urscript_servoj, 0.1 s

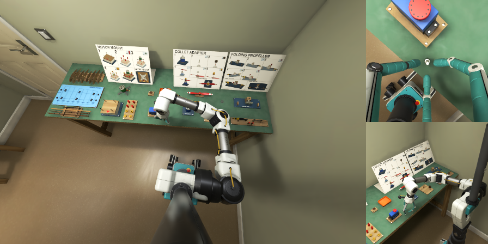R joints 80 -2 -72 91 -112 100 -23, 435 219 51, 12 13 -98, 32 -94 -8, 30, tips 0 -21 199, 18 11 199, -18 11 199. Torso joints 303. Base. Camera 97 7 942, 35 6 -93, 17 -98 0
servoj([1.3965, -0.0269, -1.2617, 1.5835, -1.9501, 1.7479, -0.3937])
rq_move(212)
set_thumb([0.000, -0.021, 0.199])
set_index([0.018, 0.011, 0.199])
set_middle([-0.018, 0.011, 0.199])
set_torso([0.303])
set_base([0.000, 0.000, 0.0000])

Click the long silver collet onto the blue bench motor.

servoj([1.4507, -0.1000, -1.3418, 1.3753, -1.8315, 1.7530, -0.4643])
rq_move(211)
set_thumb([0.000, -0.022, 0.200])
set_index([0.018, 0.011, 0.200])
set_middle([-0.018, 0.011, 0.200])
